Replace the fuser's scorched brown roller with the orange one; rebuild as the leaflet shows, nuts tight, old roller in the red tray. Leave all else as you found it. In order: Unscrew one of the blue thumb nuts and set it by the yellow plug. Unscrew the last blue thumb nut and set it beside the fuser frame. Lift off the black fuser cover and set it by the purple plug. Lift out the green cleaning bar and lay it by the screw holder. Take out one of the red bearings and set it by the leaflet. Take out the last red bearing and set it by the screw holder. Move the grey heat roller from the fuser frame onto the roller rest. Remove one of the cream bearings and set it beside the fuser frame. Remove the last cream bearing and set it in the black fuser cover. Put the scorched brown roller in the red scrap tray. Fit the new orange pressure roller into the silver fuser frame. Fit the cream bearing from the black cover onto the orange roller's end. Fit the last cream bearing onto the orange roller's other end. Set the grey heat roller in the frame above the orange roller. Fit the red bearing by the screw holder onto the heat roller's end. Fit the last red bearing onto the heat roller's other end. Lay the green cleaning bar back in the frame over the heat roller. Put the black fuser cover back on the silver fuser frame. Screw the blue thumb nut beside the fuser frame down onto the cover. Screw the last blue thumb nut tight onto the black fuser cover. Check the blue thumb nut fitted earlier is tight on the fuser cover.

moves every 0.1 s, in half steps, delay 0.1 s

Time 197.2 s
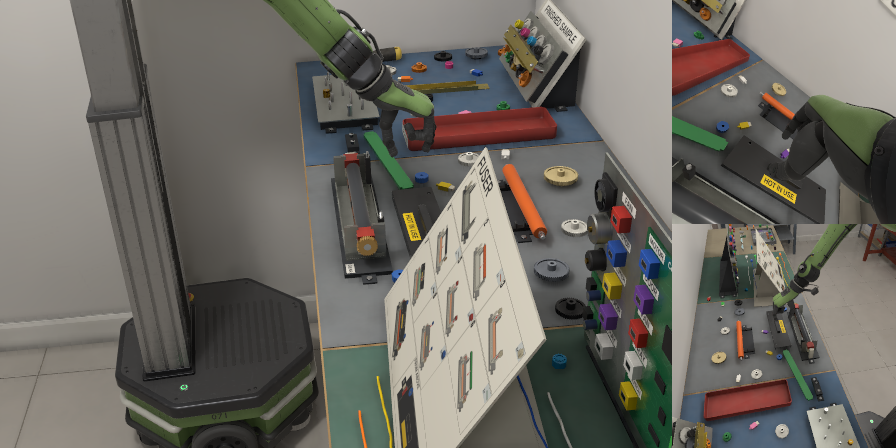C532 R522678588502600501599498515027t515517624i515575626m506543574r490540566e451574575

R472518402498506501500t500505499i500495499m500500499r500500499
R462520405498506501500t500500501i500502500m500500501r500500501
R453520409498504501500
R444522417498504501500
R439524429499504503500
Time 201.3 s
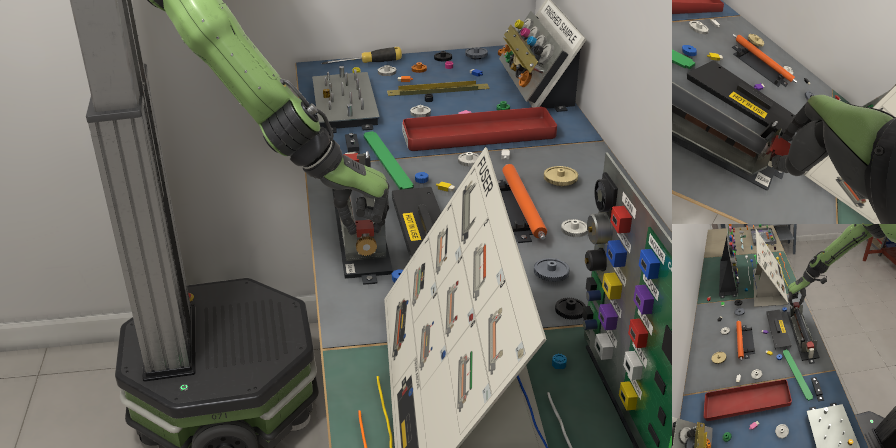C532 R500690550500600500600500508012t515528624i515566626m507544566r490541557e434589571

R500492500
hold
Rm500501499r500501499
hold
hold
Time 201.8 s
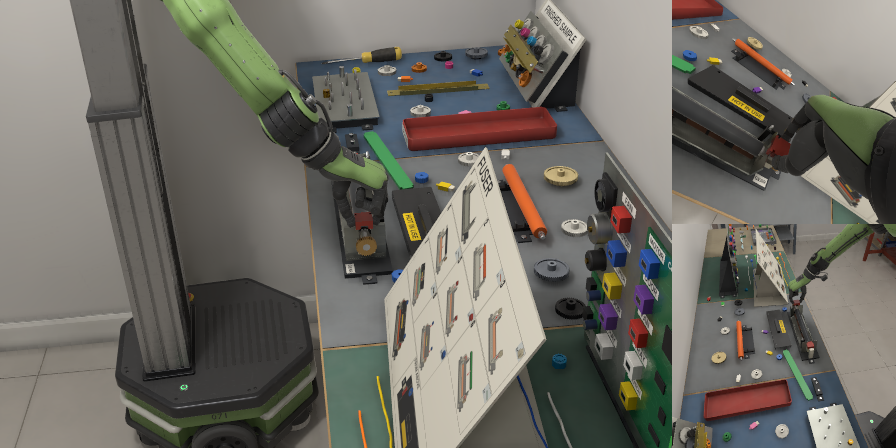C532 R500687550500600500600500507013t515528624i515565626m507545563r490543556e434586571

R497494486501502502500
R494484464504506503500
R491474441504510503500
R488466427503516501500
R487462421501520502500
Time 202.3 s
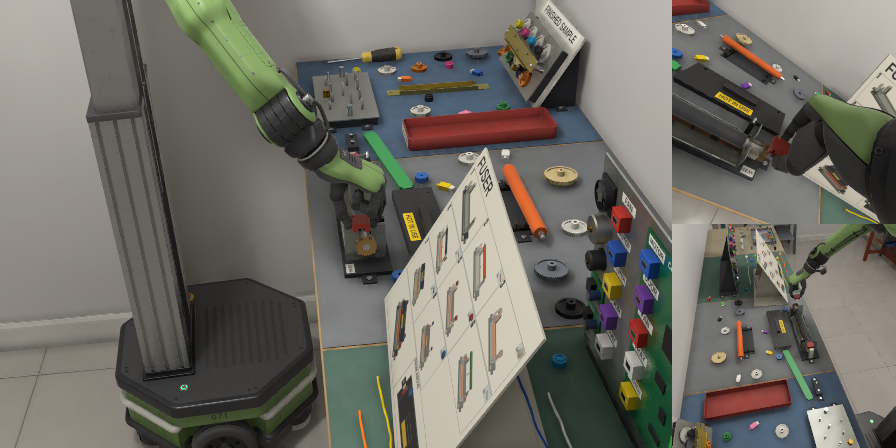C532 R499683541499600502600501502013t515528624i515565626m507545563r490543556e435586571

R484460420500522500500
R485464431497520499500
R489472442495516498500
R493482463495510498500
R496492484
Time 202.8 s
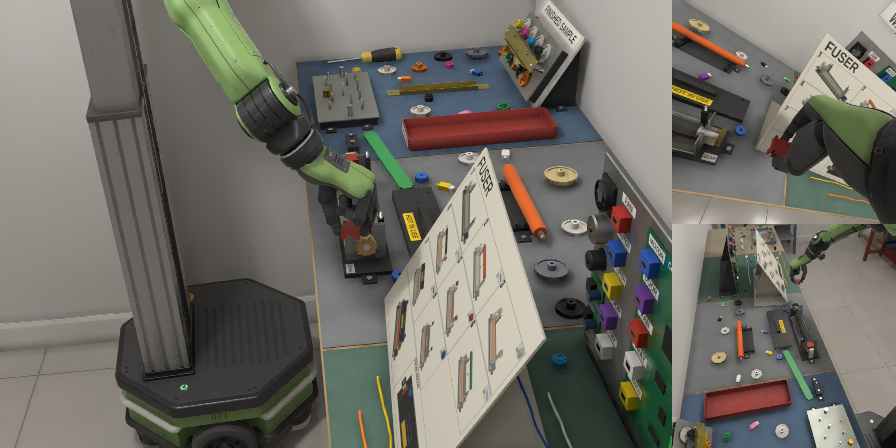C532 R495674522500600500599500484013t515528624i515565626m507545563r490543556e435585571

hold
hold
R501500502
R501504502
R500514500e500514500
R500528500e500528500
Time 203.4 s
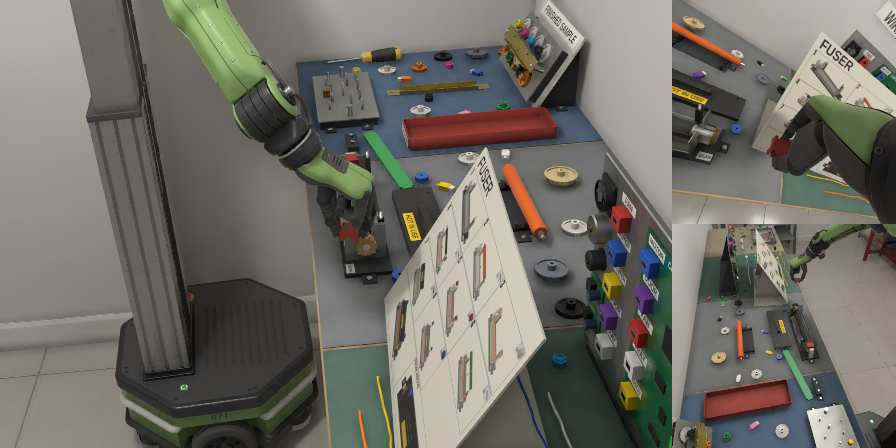C532 R495675522500600500599500484013t515528624i515565626m507545563r490543556e435587571

R500540500e500540500
R502550499e497546499
R502554499e496548500
R502552499e497546499
R502548499e497546499
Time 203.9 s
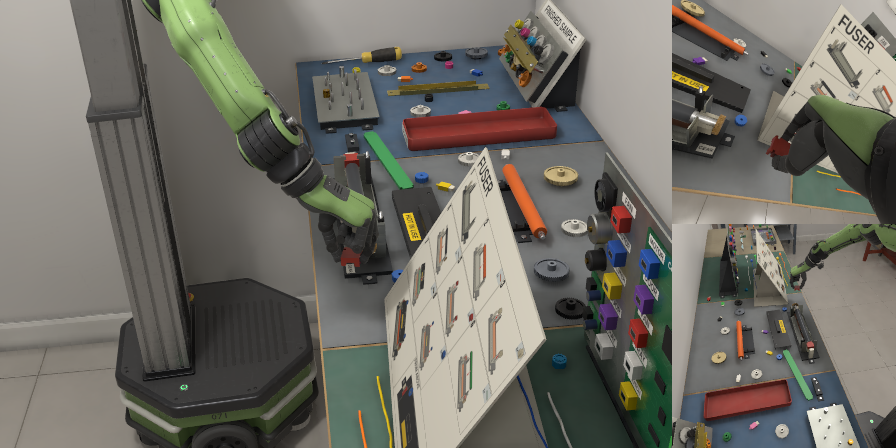C532 R495687522500600499599500483013t515528624i515565626m507545563r490543556e435596571

R502548499e498544501
R501544497e500544500
R503546496e500544500
R504546498e500544500
R502546499e500544500
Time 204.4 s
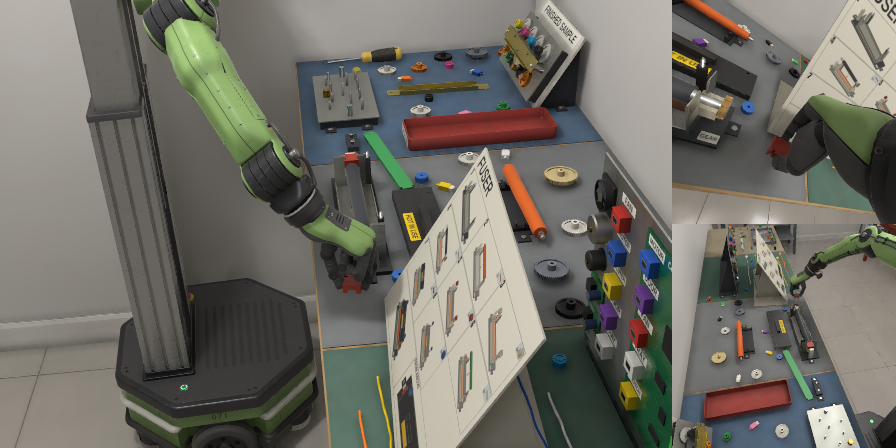C532 R495699522500600499599500483013t515528624i515565626m507545563r490543556e435609571

R501542497e500542500
R501534497e504540500
R502520499e503526501
hold
hold
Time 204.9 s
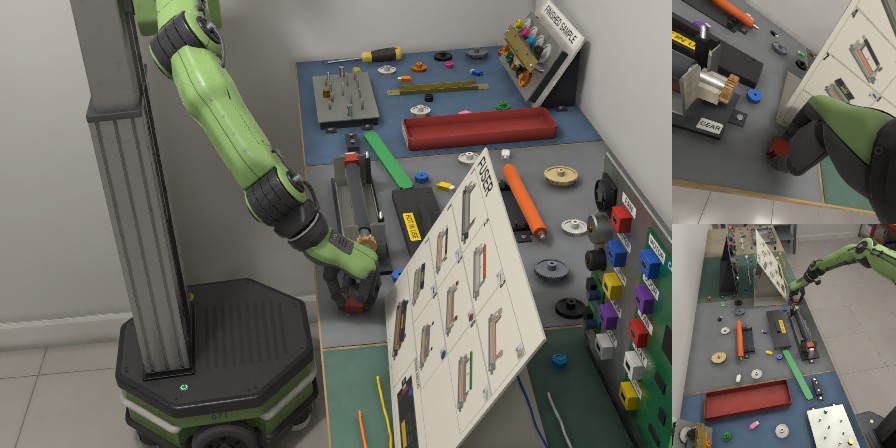C532 R495708521500600500599500484013t515527624i515565625m507545563r490543556e435619571

hold
hold
Rt501512497i501488497
Rt501505499i501495499
Rt500499500i500501500
Rt500498500i500502500
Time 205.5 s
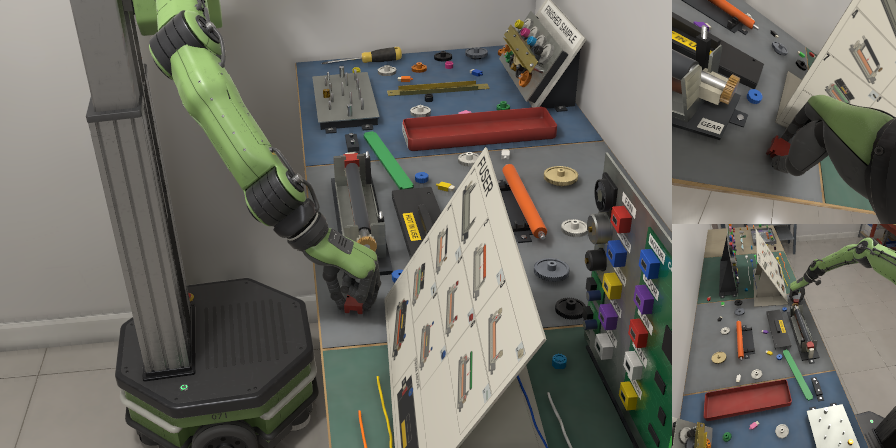C532 R495708522500600500599500484014t515527625i515565626m507545563r490543556e435619571

Rt500497500i500503500
Rt500497500i500504500
Rt500495500i500507500m500499504r500499504
Rt500497500i500508500m500498507r500499505
Ri500507500m500498507r500499506
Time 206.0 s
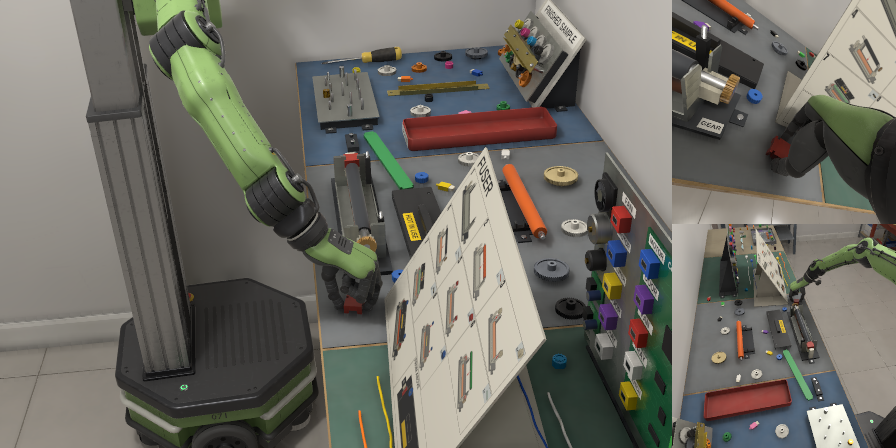C532 R495708522500600500599500484020t515522625i515569625m507545563r490543556e435619571

Rm500499507r500499506
Rr500499505
Rm500501504r500499504
hold
Rt500503500i500498500
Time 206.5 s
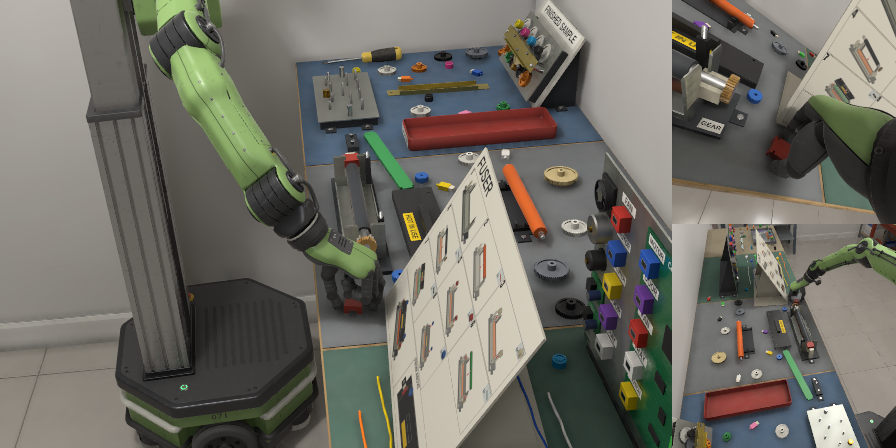C532 R495708522500600500599500484024t515521625i515575625m507544574r490541565e435619571

Rt501509498i501492499m500500498r500500498
Rt501514497i501486498m500500497r500500497
R500494500t500497500i500499500m500499500r500500501
R500482500i499504501m500500502r500500502e500482500
R501502502t499491501i499506501e500502500
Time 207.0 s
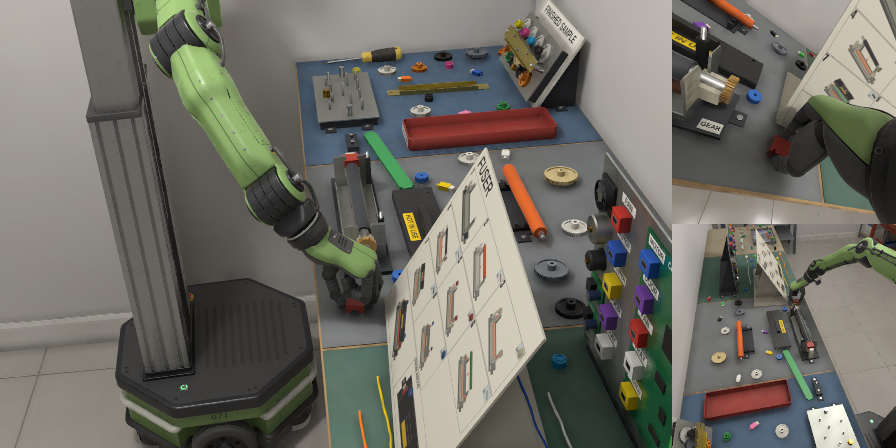C532 R495707521500600500599500484015t515526624i516569625m507543573r490540565e435619571

R499512503t499496500i499503500
Rt500499500
hold
Ri500499500
Ri500501500
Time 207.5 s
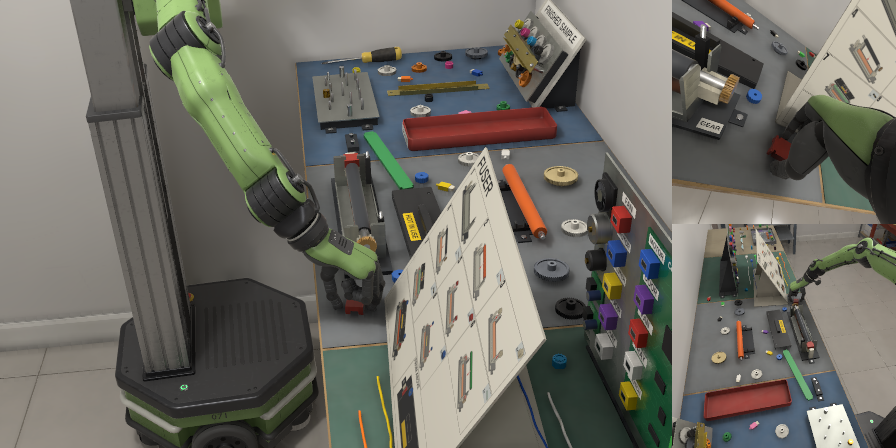C532 R495708522500600500599500484023t515520624i515573625m507544574r490540566e435619571

hold
Ri500501500
hold
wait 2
R500492500e500492500
R500482500e500482500
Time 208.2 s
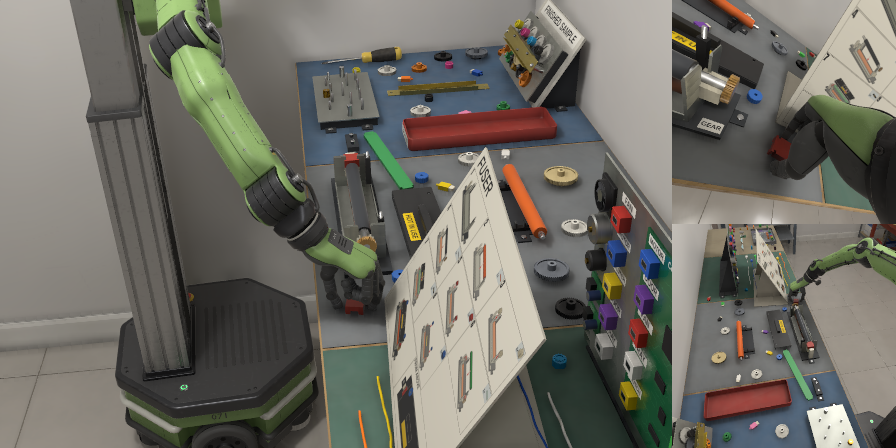C532 R495708522500600500599500484024t515520624i515574625m507544574r490540566e435619571

R499468503e500468500
R499458503e500458500
R499448503e503454501
R498444501e504454500
R498446501e503454501
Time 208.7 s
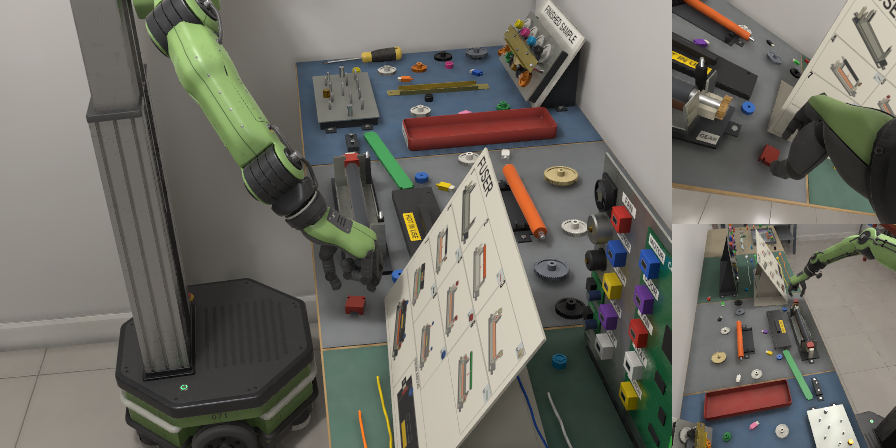C532 R495697521500600500599500484024t515520624i515574625m507544574r490540566e436610571

R499450503e502456499
R497454504e500456500
R497452504e500456500
R497454504e500456500
R499454503e500456500
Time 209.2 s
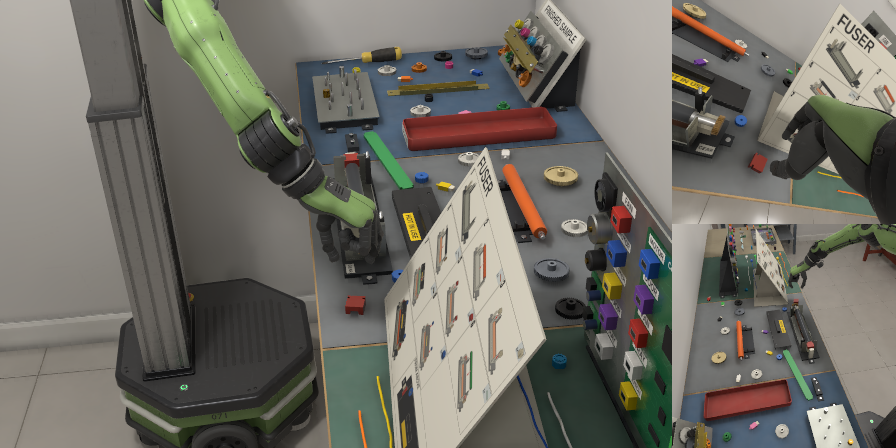C532 R495684521500600501599501484024t515520624i515574625m507544574r490540566e436598571

R499454503e500456500
R499452503e500456500
R497452504e500456500
R497454504e500456500
R497462504e497458499
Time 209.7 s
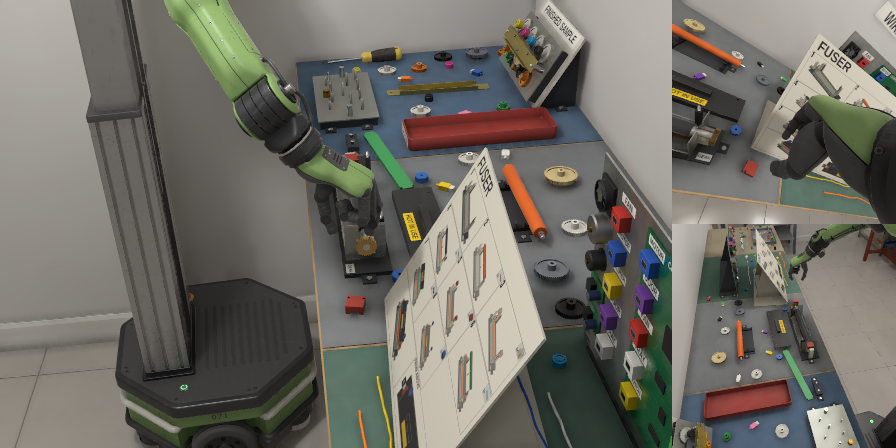C532 R495671521500600501599501484024t515520624i515574625m507544574r490540566e436585571

R499476503e496470500
R499488503e498486501
hold
hold
hold
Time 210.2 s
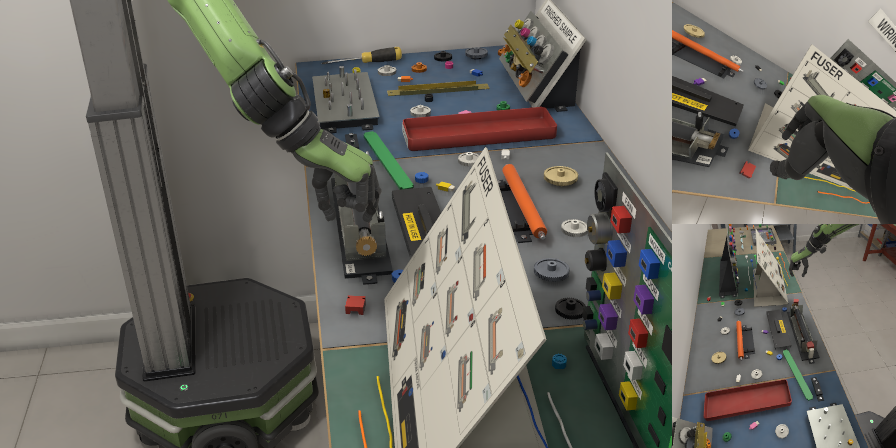C532 R495667522500600500599500484024t515520624i515574625m507544574r490540566e435578571

hold
R503500523504488503500t500497500i500502500
R506504549509474504500
R507506560509468504500
R508506561507466505500
R508506561506466503500
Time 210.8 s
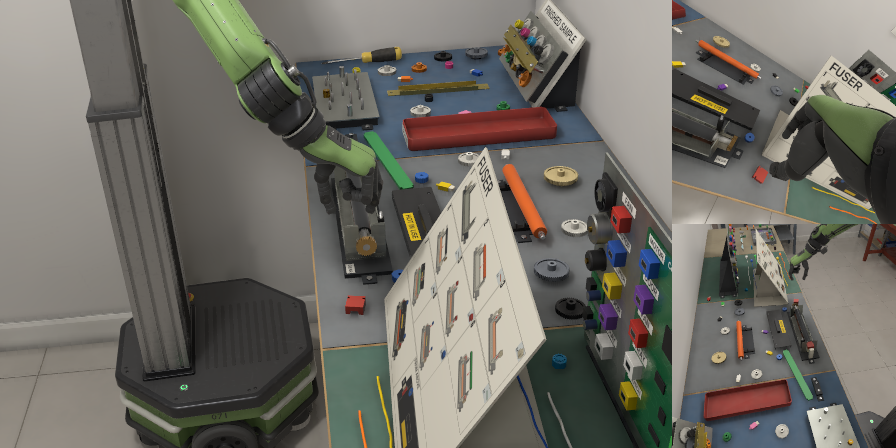C532 R496668530497600504600503499027t515518624i515576625m507544574r490540566e436578571

R507506562505466502500
R506506561504464500500
R505504559504464500500
R505504559504466498500
R505504559503466496500
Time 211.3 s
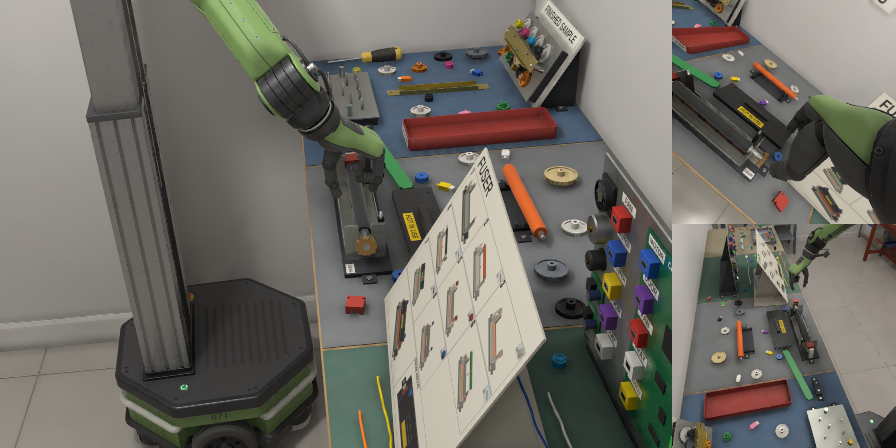C532 R498670547494600507595504532027t515518624i515576625m507544574r490540566e439576572

R505504559502466495500
R506504561502466495500
R506504561502466495500
R505504559501466493500
R503504560500468491500
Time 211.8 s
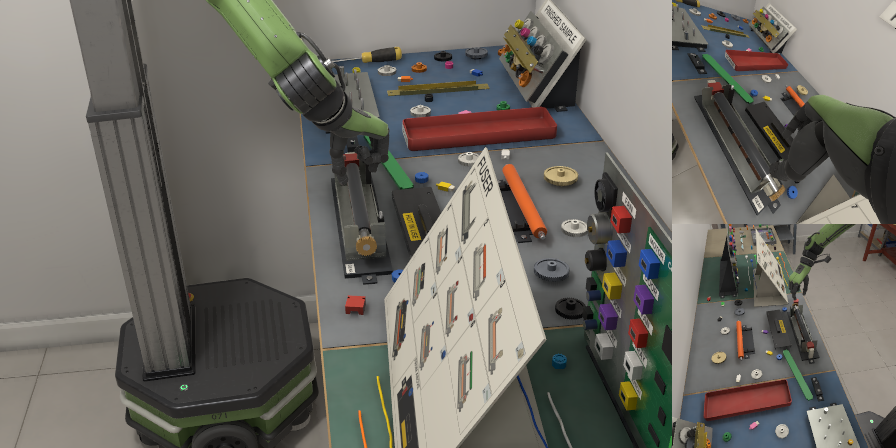C532 R499671563496600507580499560027t515518624i515576625m507544574r490540566e442574572

R504504562501468490500
R505504563499466489500
R504504566498466488500
R502506567498468488500
R503506569498470488500
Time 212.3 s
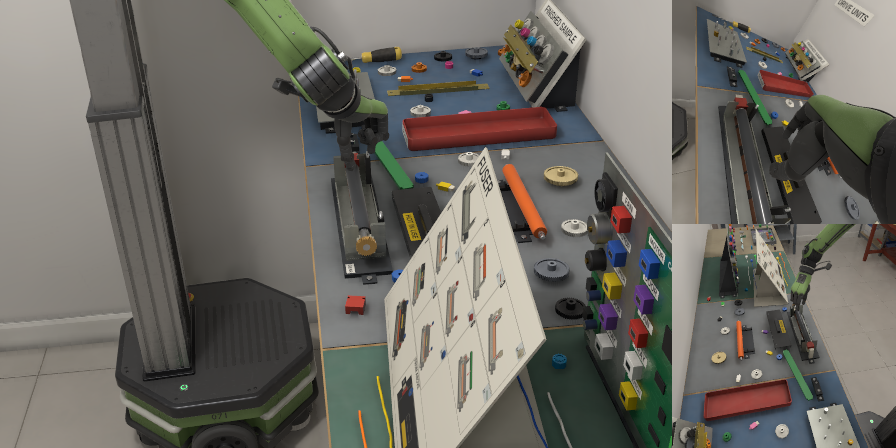C532 R501673581505600505554493584027t515518624i515576625m507544574r490540566e445572573

R505504572495470487500
R504504575492470486500
R502504579491470484500
R500502580489474483500
R501502572487480484500
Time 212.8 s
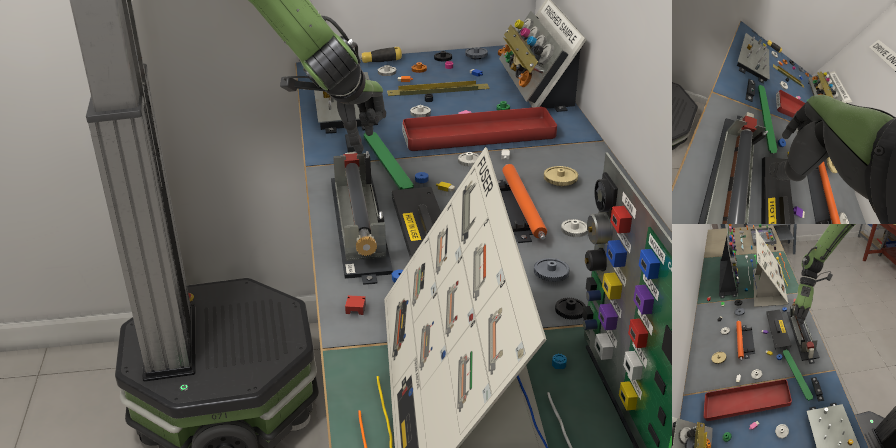C532 R502675599515599502530493595027t515518624i515576625m507544574r490540566e449569574

R500502559486486487500
R500500534491492491500
R499498512
hold
hold
